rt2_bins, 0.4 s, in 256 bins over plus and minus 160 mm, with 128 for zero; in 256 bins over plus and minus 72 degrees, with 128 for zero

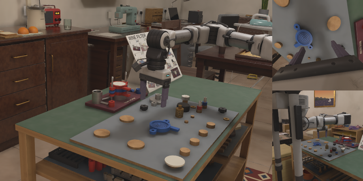R 656 226 104, 1 -1 -100, 98 -22 1, 89. Base. Camera 153 1233 497, 47 -83 -31, -86 -51 6

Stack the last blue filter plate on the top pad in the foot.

0 96 148 104 127 128 124 48 128 128 128
